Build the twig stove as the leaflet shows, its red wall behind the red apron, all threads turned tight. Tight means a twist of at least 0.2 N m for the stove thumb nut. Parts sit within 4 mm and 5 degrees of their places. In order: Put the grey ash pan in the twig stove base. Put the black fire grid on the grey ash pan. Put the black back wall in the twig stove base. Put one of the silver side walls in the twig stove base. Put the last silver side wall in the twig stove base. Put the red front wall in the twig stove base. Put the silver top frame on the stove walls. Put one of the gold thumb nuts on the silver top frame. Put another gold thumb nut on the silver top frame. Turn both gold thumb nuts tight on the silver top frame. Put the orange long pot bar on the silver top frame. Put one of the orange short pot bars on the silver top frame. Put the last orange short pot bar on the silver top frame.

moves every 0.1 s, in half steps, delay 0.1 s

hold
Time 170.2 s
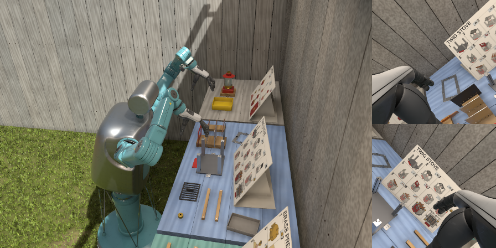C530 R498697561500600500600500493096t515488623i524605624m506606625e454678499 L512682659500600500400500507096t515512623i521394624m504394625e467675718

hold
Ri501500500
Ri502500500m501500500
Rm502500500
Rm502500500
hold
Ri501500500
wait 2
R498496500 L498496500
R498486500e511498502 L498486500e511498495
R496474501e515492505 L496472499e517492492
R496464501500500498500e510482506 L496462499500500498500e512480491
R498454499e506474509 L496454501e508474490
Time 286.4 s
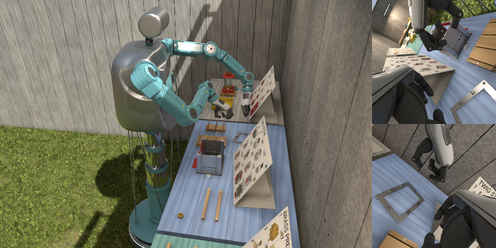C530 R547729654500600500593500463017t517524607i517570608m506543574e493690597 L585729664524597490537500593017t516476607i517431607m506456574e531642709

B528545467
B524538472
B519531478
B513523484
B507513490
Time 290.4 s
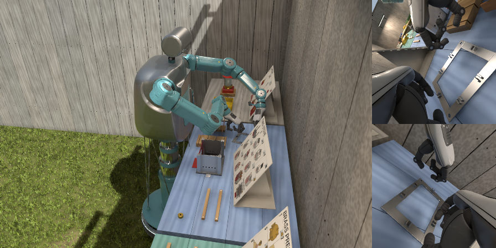C530 R563758663500600500589500453017t517524607i517570608m506543574e520708603 L603758666526595482545504589017t516476607i517431607m506456574e555677732

L519494485480490486500e497504513
L526492488480486484500e496508517
L533492492479482482500e494508520
L537494500481478480500e495508522
L542498513485474479500e491510525
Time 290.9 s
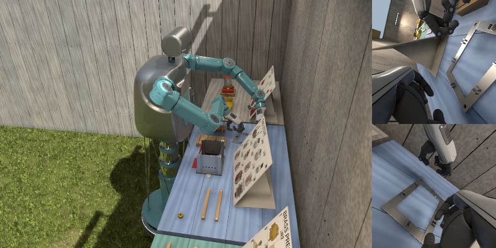C530 R562759663500600500589500453017t517524607i517570608m506543574e520709603 L611756663543585471533515593017t516476607i517431607m506456574e554678736

L545504527491468478500e490510527
L543514543499464480500e488510529
L535526562509462486500e487512532
L524536579517462492500e487510532
L508548588524464499500
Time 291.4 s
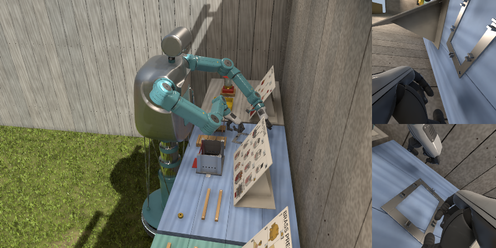C530 R563758663500600500589500453017t517524607i517570608m506543574e520708603 L622760677562578491503509600017t516476607i517431607m506456574e552681743

L499548584532468505500e489510523
L498536562533472511500e497506505
L496524536533482517500e504504489
L489514515530490522500e506502480
L472512502525498529500e507502478
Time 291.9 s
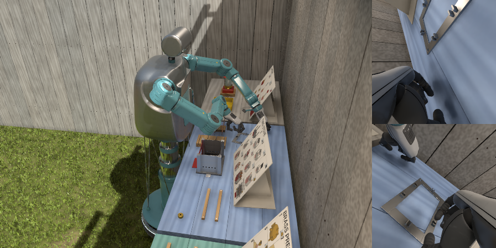C530 R563759662500600500589500453017t517524607i517570608m506543574e520709603 L620769693552581526483479596017t516476607i517431607m506456574e551682744

L453512490521508536500e507502476
L440508479516516542500e507502476
L435498466508522543500e507500476
L439484459497528540500e508496480
L458466452488532529500i500499501e505488487
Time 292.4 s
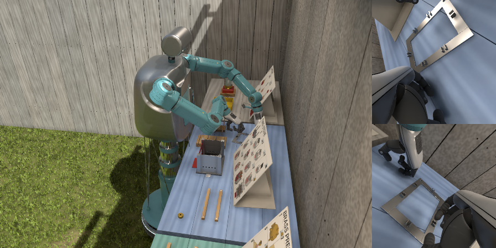C530 R562759663500600500589500453017t517524607i517570608m506543574e520708604 L604770687526592530509467594017t516476607i517431607m506456574e553682738

R500500500 L481448453481532517500e508482490
L496442454478528509500e506478492
L502442454474526504500e506478492
L503444458476524501500e506482492
L502450465478520501500e505484495
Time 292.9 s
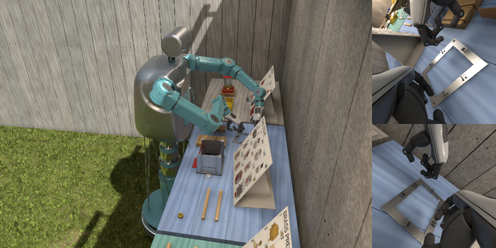C530 R563759663500600500589500453017t517524607i517570608m506543574e520708603 L601755673522597504537488592018t516476607i517430608m506456574e555677736

L501456469479518499500e503486497
L501464477483514498500e502490500
L502472483487510499500e501492498
L502484489494506499500
L501492494
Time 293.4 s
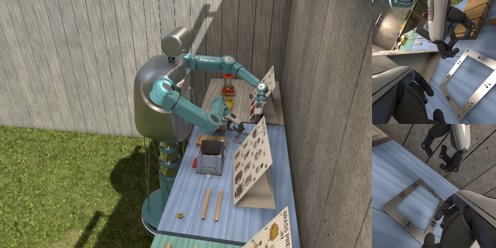C530 R562759663500600500589500453017t517524607i517570608m506543574e520709603 L602746667523597488547499588018t516476607i517430608m506456574e555674735

L500498498498500500500
L500500500
L500502502500500500500
L500500500
R501512498 L500514498
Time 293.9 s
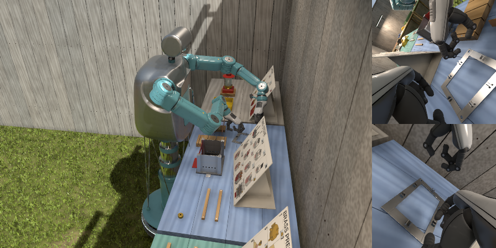C530 R563759663500600500589500453017t517524607i517570608m506543574e520709603 L602746667523597488547500588018t516476607i517430608m506456574e555674735

R501532494500502500500 L500538500
R501546494 L500566500
R501544498 L502584500
R500532500 L500584500e492550465
L500568500e492538467
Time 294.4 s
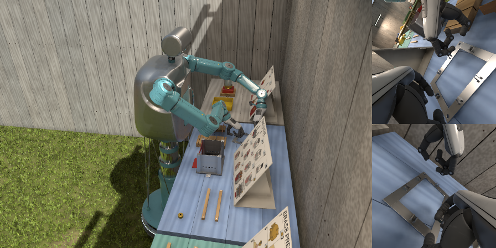C530 R563768662500600500588500453017t517524607i517570608m506543574e517712604 L602763666522597488548500588018t516476607i517430608m506456574e554686729

L500542500e493526477
L498518500
L500504500
hold
hold
R502502500 L500502500
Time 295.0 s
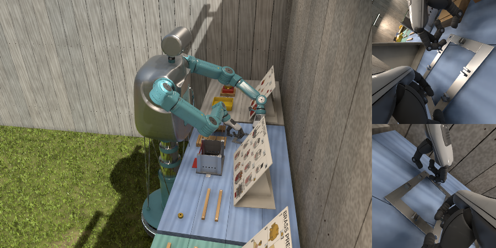C530 R563768662500600500588500453017t517524607i517570608m506543574e517712604 L602769666523597488547500588018t516476607i517430608m506456574e553689726

R502508500 L500506500
R500512500 L502510500
R500512500 L502512500
R500510500 L500512500500500498500
R500512500 L500512500
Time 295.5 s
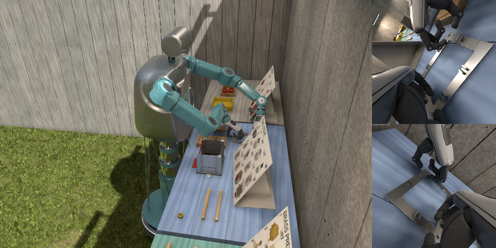C530 R563771661500600500588500453017t517524607i517570608m506543574e516713605 L602771666523597488547500588018t516476607i517430608m506456574e552691724

R500512500 L500512500
R500510500 L500510500
hold
hold
hold
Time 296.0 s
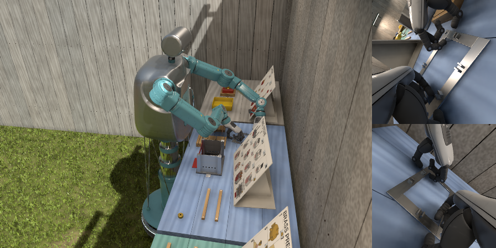C530 R563773661500600500588500453017t517524607i517570608m506543574e516713605 L602773666523596487547500588018t516476607i517430608m506456574e552692723

Rt500505500i500496500 Lt501496500i500505500
Rt501505500i501495500 Lt501495500
Ri501495500 Li501505500
R500500500498502500500i500495500 Li501505500
Rt500501500i500495500 Lt500498500i500505500
R500500502t500502500i500495500 Lt500498500i500505501
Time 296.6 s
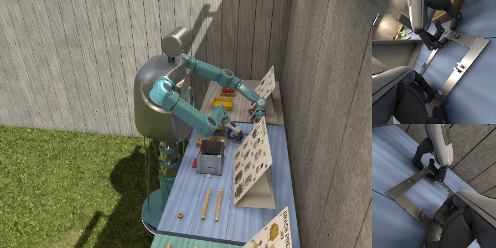C530 R563773661500600499588500452008t518529607i518563608m506543574e516713605 L602773666523596487547500588009t517471607i518438607m506456574e552692723

Rt500503500i500497500 Lt500497500i500500501
Rt500504500i500501500 Li500499500
Rt500505497i501493496m500500499 Lt500494497i501507497m500500499
Rt501510494i502487493m500500497 Lt501497498i501506498m500500497
Rt501509495i502488494
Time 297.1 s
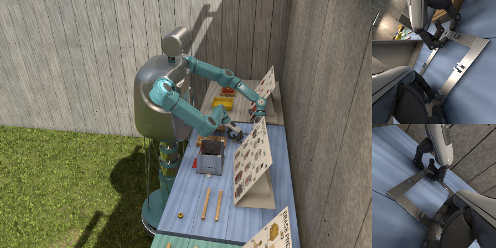C530 R563773661500600499588500452006t517531607i518562608m506543573e516713606 L602773666523596487547500588007t517469607i518438608m506456573e552692723

Rt501511495i502487494m500500497 Lt501496498i501506498m500500497
Rm500500497 Li501507497
Rt502512494i503486493m500500497 Lt500495497
Rt502513493
Lt500494497i501508497m500500499
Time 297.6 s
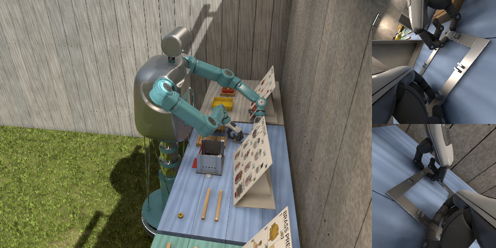C530 R563773661500600499588500452006t518531607i519561608m506543568e516713606 L602773666523596488548500588007t517469607i518438608m506456570e552692723

Rt501514493i502485492m500501498 Lt501493496i502509496
Le496514501
Rt500515492i501485491
L500500500t500491495i501510495m500500499e492518502
R500482500t500517491i500484490e511490493 L500482498i501511495e495508515
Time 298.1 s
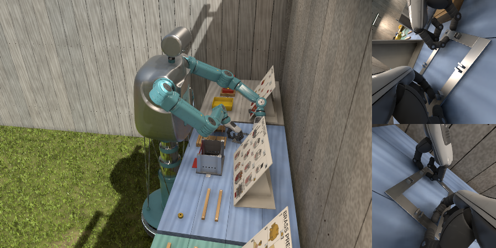C530 R563773661500600500587500452007t519531607i521561609m506544566e516713606 L602773667523596488548500588007t518469607i519439608m506456569e550695724

R500456498500496500500 L500456498t501490495i502511494m500500498
R500436490500490500500t501517490i501483489m500500499 L498434499500492500500i502512494
R495430479500484500500 L491428498500484500500t501489494i502513493
R492438467500476500500t501518489i502482488 L485436497500476500500t501488494
R490452457500470500500 L481450496500470500500
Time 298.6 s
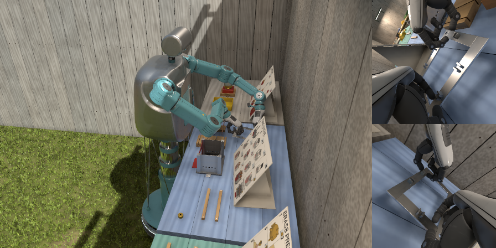C530 R562758657500600500593500462006t518531607i519561609m506544565e520708596 L600758666525596491538499592006t517469607i518439608m506456567e551687737

R489462451500466502500t502519488i503481487m500500499e506472419 L474462496500466500500t501487493i503514492
R488468449500464502500e501470416 L470466497500464500500
R488472449498464500500t503520488i504480486e493470417 L466468495498462500500t501486492i503515491m500499499e501448533
R486472450500464500500e487470419 L463472492498462500500e503444522
R488470449500464500500t503521487i504479486m500500499e484466420 L461472491500464500500t501485492i503516490
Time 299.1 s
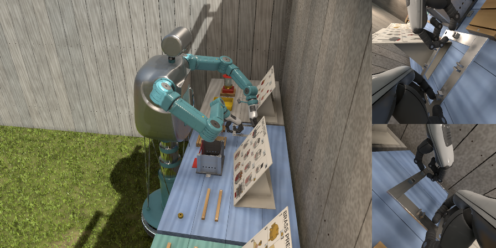C530 R559749644500600500600500495006t517531607i518561609m506544565e519701573 L592749665527596499506499600007t518469607i518439608m506456567e551675747

R488472447500466500500e478464421 L457472489500464502500
R488472449500466500500t504522486i505478484m500501499 L454470486499462502500
R488472449500464500500 L453472482498462500500t501484491i503517489m500500499
R488470449500464500500t504523485i505477484 L452472480500462500500
R490470449500466500500 L450470479500462500500t501481490i503520488m500500499e505508485
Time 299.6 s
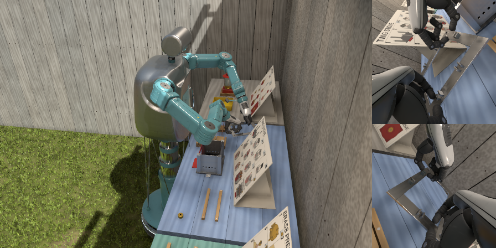C530 R555742631500600500596500529007t517531607i518561609m506545563e511691553 L579742661525596508472499596007t519469607i520439609m506455566e551673749

R492470448502466500500 L447470475500464500500e510502473
R490472449502464500500 L446470471500464500500t500480489i502520487m500500499e514506462
R490472447500464500500 L444472470500464500500t501479488i503521486e517510449
R490472447500464500500 L443472468500464500500e518508436
R490472449500466500500 L443472466500464500500t502478487i504522485m500500499
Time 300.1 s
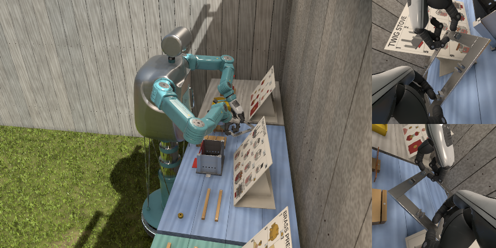C530 R552734617500600500580500559007t517531607i518561609m506545563e498679538 L564734654521596516442499581007t518469607i519439609m506455565e555675738

R493472450500468500500 L444472464500466500500
R494478458500474500500 L452478468502472500500t502477486i504522484
R497484468500480502500 L464484476502478500500t503477485i505523483
R498490482500488502500 L481492488500488500500
L493496497500496500500
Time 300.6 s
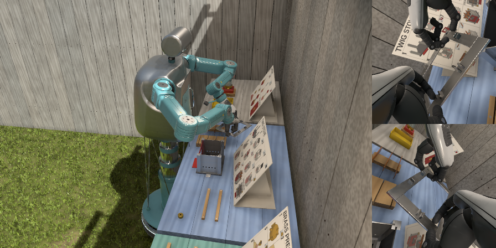C530 R549729608500600500565500576007t517531608i518561609m506545563e490672533 L553729647517596520425500566007t518469607i518439609m506455564e556677721

hold
L502500501
hold
B498496503
L500500502 B494489510
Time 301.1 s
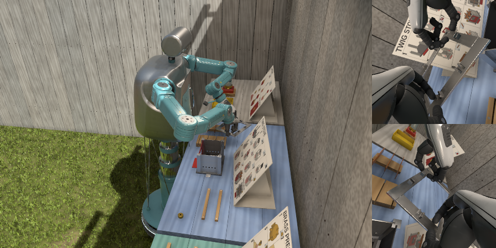C530 R549729608500600500564500577007t517531608i518561609m506545563e490672532 L553729647517596521424499565007t518469608i518439609m506455564e556677720

B489480519
B485470528
B481462535
B477455541
B475450546
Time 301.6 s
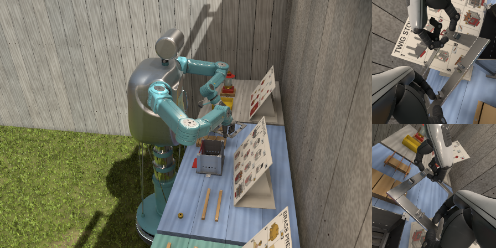C530 R543729603500600500555500583007t517531608i518561609m506545563e493672521 L542729642514596522417499556007t518469608i518439609m506455564e537677715

B473446550
B472443553
B471441554
B472441554
B472442553
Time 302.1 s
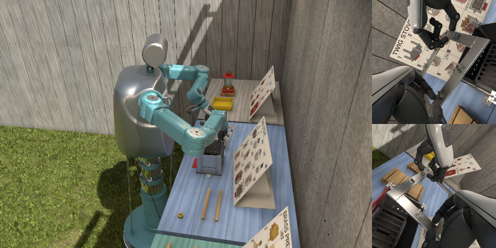C530 R534729592500600500537500593007t517531608i518561609m506545563e502672502 L525729630510596525408499539007t518469608i518439609m506455564e505677701

B474446550
B476451546
B478457541
B481463534
B485471526
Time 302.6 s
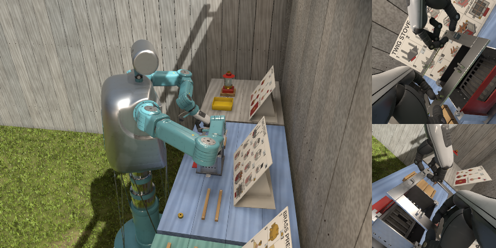C530 R528729581500600500521500598007t517531608i518561609m506545563e512672487 L513729617505596526403499522007t518469608i518439609m506455564e481677684

B490480519
B495490510
hold
hold
hold
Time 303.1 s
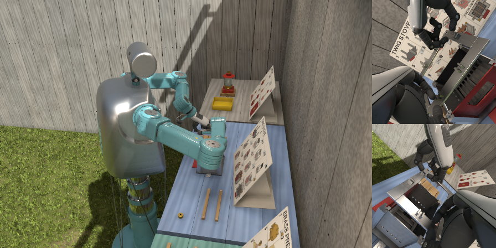C530 R527729580500600500518500598007t517531608i518561609m506545563e514672484 L511729615504596526402499519007t518469608i518439609m506455564e477677680

hold
hold
hold
hold
R498520499 L500520500500502500500
R498540499 L500540500
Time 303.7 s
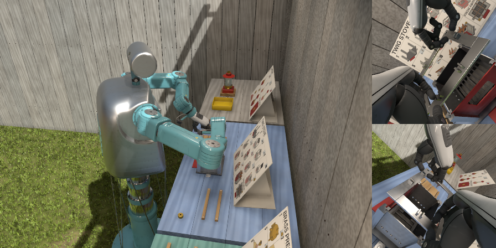C530 R527729579500600500518500598007t517531608i518561609m506545563e514673484 L511729615505596526402499519007t518469608i518439609m506455564e477678680

R498546500500504498500 L500548502500502498500
R498540500 L500542502500502498500
R498524500 L500524500
hold
L500500500
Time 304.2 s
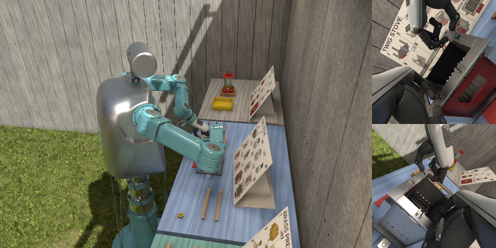C530 R527739579501600500519500598007t517531608i518561609m506545563e514677485 L511739615505596526402500521007t518469608i518439609m506455564e475683680

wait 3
L498498499t503476485i506524482m500499499
R500498500502498500500 L496496499501496498500
R500502500 L496498499
R502506500502500500500 L498504499502498500500
R502508500 L500508500
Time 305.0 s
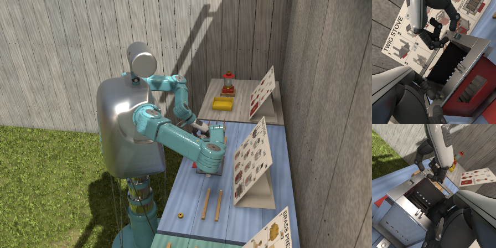C530 R527739579501600501518499598007t517531608i518561609m506545563e513677485 L511739614506596527402501519007t518469608i518439609m506454563e476683679

R500510500 L500510500
R500510500 L500512500
R500510500 L500512500
R500510500 L500510500
R500510500 L500510500
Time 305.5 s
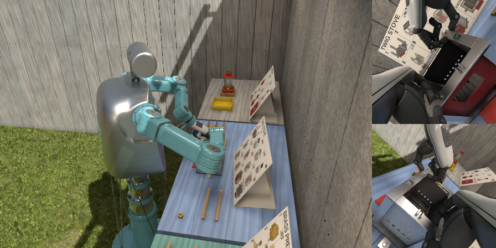C530 R527742579501600501518499598007t517531608i518561609m506545563e513678485 L511742615506596527402500519007t518469608i518439609m506454563e475685679

R500506500 L500506500
hold
hold
R500502500500500500500t503516491i503484490 L498502500t502483491i504517489
Rt501504498i501496498 Lt500496498i501504498
Rt499499500i499501500 Lt500501500i500499500
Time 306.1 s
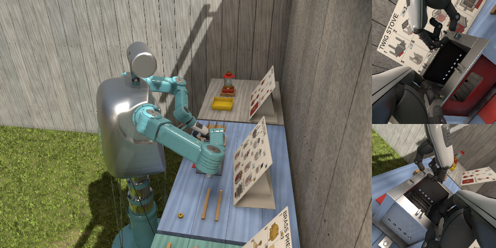C530 R527743579501600501518499598007t519531608i520561609m506545563e513679485 L511743615506596527402500519007t517469608i518439609m506454563e475686679

Rt498498500i498502500 L500502500t500502500i500498500
Rt499497500i499503500 Lt500503500i500497500
Rt500497500i499503500 Lt500503500i500497500
Rt500494500i499507500m500499504 Lt500506500i499493500m500501503
Rt500496500i499507499m500499507 Li499493499m500501506
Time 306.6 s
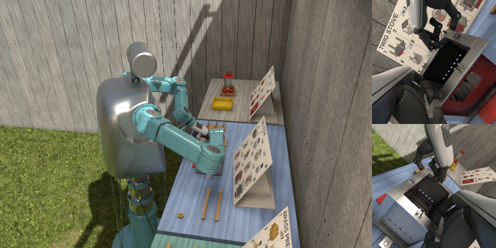C530 R527743579501600501518499598012t517527608i518564609m506545563e513679485 L511743615506596527402500519012t517473608i518436609m506455563e475686679

Rt499498499i499505499m500498507 Lt499502499i499495499
Rm500500506 Lt500500499i500499499m500500506
R500492500t500500499m500500504 L500494500m500501505e504490501
R500472500i500499500 L500474500m500501504e507478503
R500456500 L500456500
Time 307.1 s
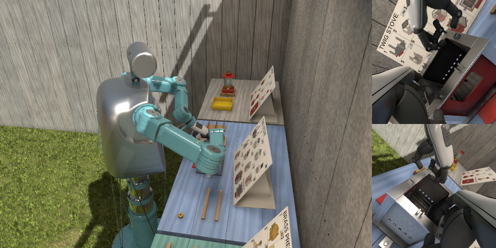C530 R527742579501600501518499598018t517524606i517570608m506544573e513678485 L510742615506596527402500519018t517476607i517430608m506456572e476684679

R500452500m500500501 L500450500m500500501
R500460500 L500458500m500500501
R500478500
L500494500
hold
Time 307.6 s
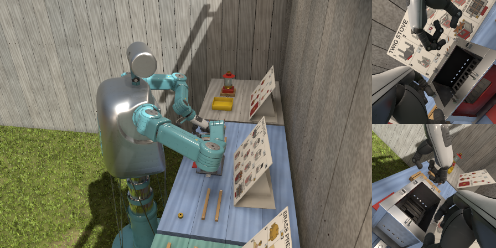C530 R527733579501600501518499598017t517524606i517569608m506544574e513675484 L510733615506596527402500519017t517476607i517430608m506457574e476680679

hold
Ri500501500
Rt501497506i500506508m500500507
Rt501486515i501518516m499506526
Rt499473517i504529515m499530544
Rt498469509i505527506m501552540
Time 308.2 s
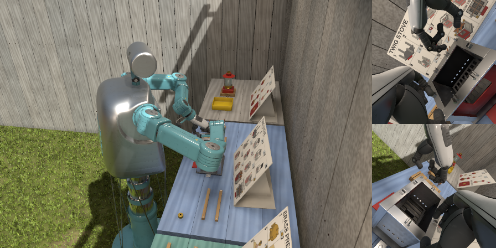C530 R527733579501600501518499598045t518510622i518591624m505550603e513675484 L511733615506596527402500519017t517476607i517430608m506457574e477680679

Rt499479502i504512501m503551523
Rt499491499i503506499m500534506
Rt499496499m500517500
Rm499507499
hold
